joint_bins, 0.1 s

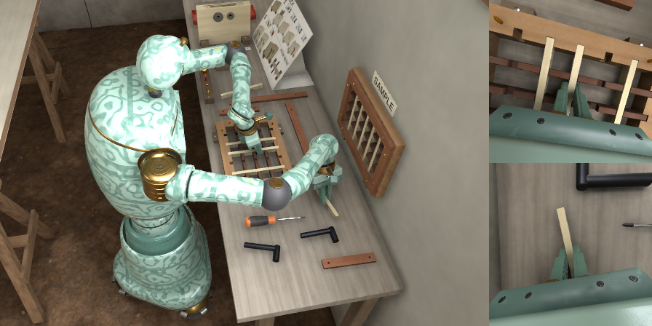R joints 98 23 -99 70 -143 112 89, 613 -215 15, 7 -34 -94, -97 -23 1, 11. L joints 97 21 -98 121 -150 105 69, 432 41 26, 32 -1 -95, 0 -100 1, 11. Torso joints 258. Base. Camera 178 -981 1196, 12 63 -76, 98 -18 1

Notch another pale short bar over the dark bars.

131 129 128 129 129 130 127 0 129 128 127 128 127 128 128 0 128 128 128 128
